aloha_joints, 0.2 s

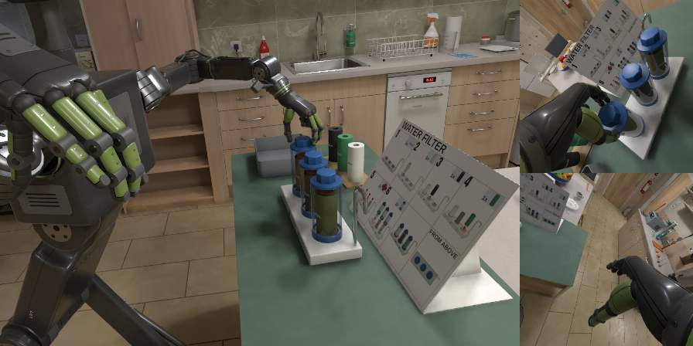R joints 38 111 6 117 112 -87 27, 308 -382 463, 0 0 -100, 100 0 0, 96, tips 15 -12 123, 21 106 124, 4 106 125, -13 107 122, -28 104 102. L joints 120 89 -119 115 83 -54 13, 435 378 213, 0 0 -100, -96 28 0, 58, tips 15 -10 125, 24 -84 125, 7 -83 125, -10 -40 66, -21 -39 59. Torso joints 442. Base. Camera 543 -652 595, -21 88 -42, 98 19 -9
[2.101, 1.545, -2.083, 2.013, 1.456, -0.944, 0.228, 0.61, 0.015, -0.010, 0.125, 0.024, -0.084, 0.125, 0.007, -0.083, 0.125, -0.010, -0.040, 0.066, -0.021, -0.039, 0.059, 0.670, 1.935, 0.105, 2.041, 1.954, -1.519, 0.476, 1.00, 0.015, -0.012, 0.123, 0.021, 0.106, 0.124, 0.004, 0.106, 0.125, -0.013, 0.107, 0.122, -0.028, 0.104, 0.102, 0.442, 0.000, 0.000, 0.000]

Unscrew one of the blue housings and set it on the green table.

[2.061, 1.511, -2.057, 1.867, 1.815, -0.942, -0.361, 0.61, 0.015, -0.010, 0.125, 0.024, -0.084, 0.125, 0.007, -0.084, 0.125, -0.010, -0.040, 0.065, -0.021, -0.039, 0.058, 0.670, 1.935, 0.105, 2.041, 1.954, -1.518, 0.476, 1.00, 0.015, -0.012, 0.123, 0.021, 0.106, 0.124, 0.004, 0.106, 0.125, -0.013, 0.107, 0.122, -0.028, 0.104, 0.102, 0.442, 0.000, 0.000, 0.000]
